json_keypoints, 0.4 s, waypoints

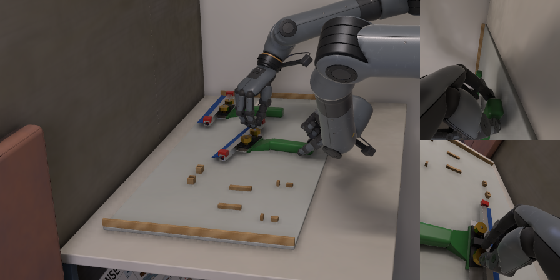R 655 -262 63, 3 5 -100, 54 84 6, 5, tips 17 36 124, 24 57 124, 6 57 124, -13 40 66. L 521 -212 25, 69 -12 -72, -2 98 -18, 10, tips 15 -28 123, 25 -64 125, 6 -45 63, -14 -43 56. Camera 238 1329 650, 30 -88 -36, -95 -30 -5
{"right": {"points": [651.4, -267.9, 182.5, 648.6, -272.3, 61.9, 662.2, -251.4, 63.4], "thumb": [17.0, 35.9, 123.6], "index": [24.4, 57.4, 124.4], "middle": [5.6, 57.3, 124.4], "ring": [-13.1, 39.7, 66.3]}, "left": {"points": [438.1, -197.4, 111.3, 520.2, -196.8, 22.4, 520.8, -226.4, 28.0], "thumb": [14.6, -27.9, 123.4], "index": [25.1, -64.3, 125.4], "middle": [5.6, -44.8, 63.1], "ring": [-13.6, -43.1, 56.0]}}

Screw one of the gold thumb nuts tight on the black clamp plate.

{"right": {"points": [652.5, -267.9, 170.0, 649.5, -272.6, 49.5, 662.3, -251.0, 51.0], "thumb": [16.8, 35.9, 123.2], "index": [24.4, 57.6, 124.4], "middle": [5.6, 57.5, 124.4], "ring": [-13.2, 39.7, 66.4]}, "left": {"points": [437.8, -197.0, 106.2, 520.3, -200.7, 18.5, 520.5, -220.4, 21.8], "thumb": [21.2, -56.0, 113.4], "index": [22.1, -34.7, 112.3], "middle": [5.6, -44.8, 63.0], "ring": [-13.5, -43.2, 55.9]}}
